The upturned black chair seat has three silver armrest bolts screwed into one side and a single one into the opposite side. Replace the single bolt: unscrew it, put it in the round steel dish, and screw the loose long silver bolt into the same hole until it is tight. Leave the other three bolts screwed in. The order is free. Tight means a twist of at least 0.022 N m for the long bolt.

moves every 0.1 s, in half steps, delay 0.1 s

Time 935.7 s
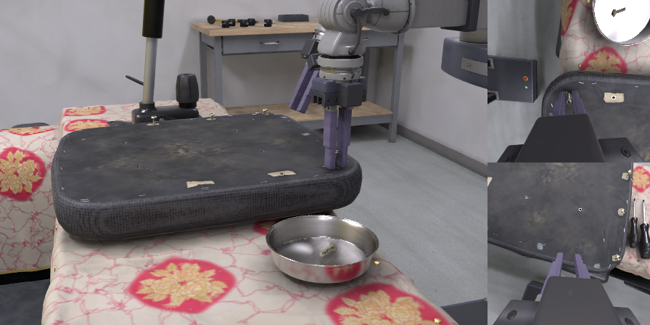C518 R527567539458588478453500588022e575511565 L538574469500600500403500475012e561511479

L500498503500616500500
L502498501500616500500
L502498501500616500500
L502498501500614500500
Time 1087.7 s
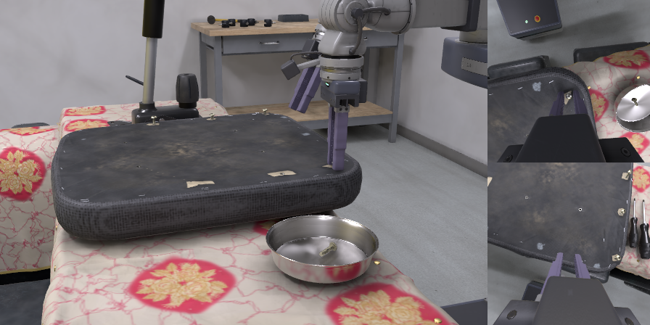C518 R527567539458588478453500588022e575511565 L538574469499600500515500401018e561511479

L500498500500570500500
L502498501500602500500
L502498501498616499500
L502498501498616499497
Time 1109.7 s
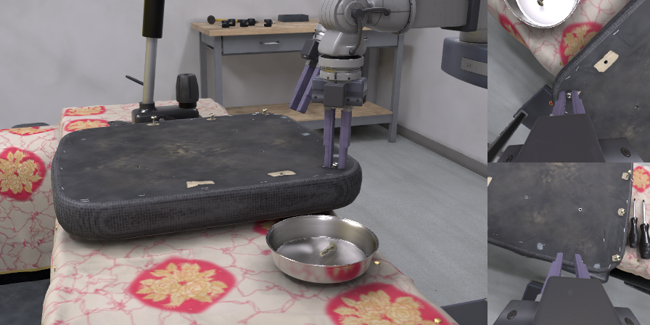C518 R527567539458588478453500588022e575511565 L538574469499600500416500555012e561511479

L502498501500616500500
L502498501500618500500
L502498501500616500500
L500498500498616499500
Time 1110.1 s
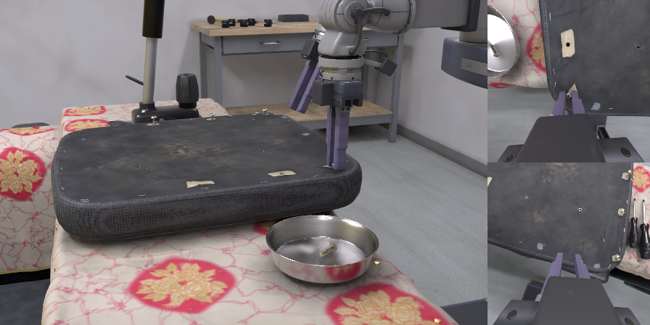C518 R527567539458588478453500588022e575511565 L538574469500600500484500599012e561511478

L500498500500616500500
L502498501500616500500
L502498501500616500500
L502498501499618502500
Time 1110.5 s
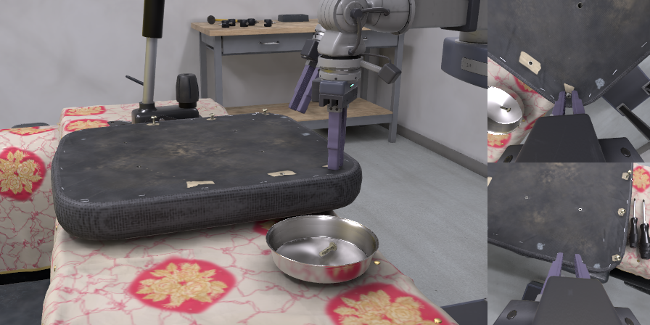C518 R527567539458588478453500588022e575511565 L538574469500600500563500578012e561511478

L500498500499616502500
L500498500500616500500
L502498501498616499500
L502498501500618500500
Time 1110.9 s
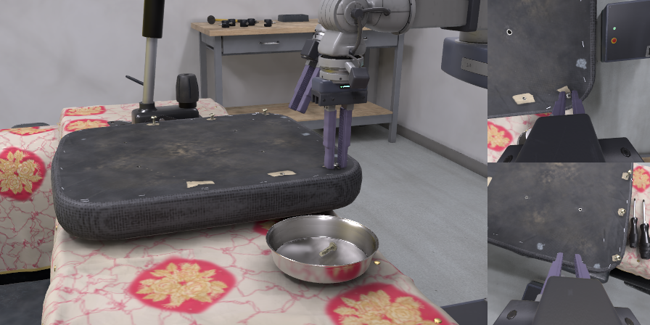C518 R527567539458588478453500588022e575511565 L538574469500600500600500507012e561511478

L502498501500616500500
L502498501500616500500
L502498501499608502500
L500498500499572502500
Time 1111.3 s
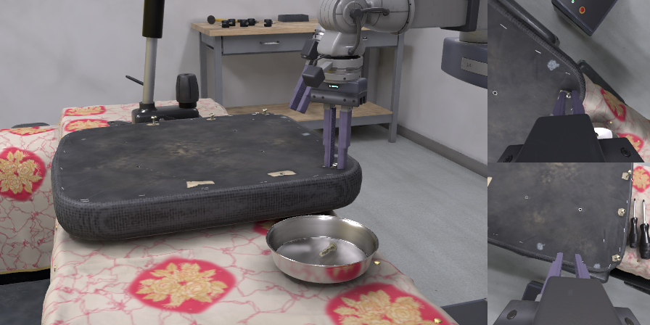C518 R527567539458588478453500588022e575511565 L538574469500600500572500431012e561511479

L500498500500528500500
hold
hold
L502498501500498500506
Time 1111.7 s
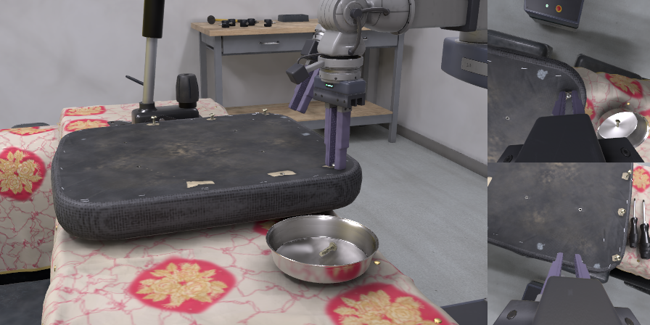C518 R527567539458588478453500588022e575511565 L538574469500600500556500417012e561511478

L502498501500488500500
L502498501500450500500
L502498501500410500500
L499498502500388500500
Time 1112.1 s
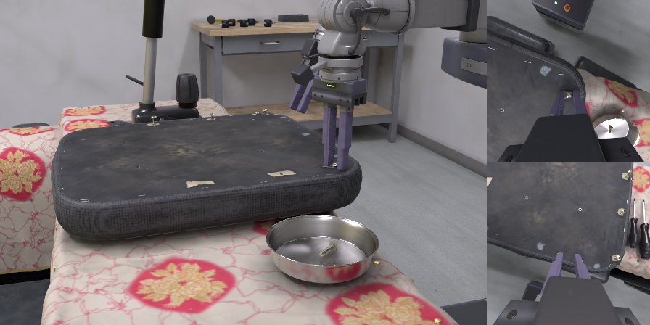C518 R527567539458588478453500588022e575511565 L538574469500600500580500440018e561511478

L499498502500384500500
L500498500500384500500
L502498501500384500500
L500498500500384500500
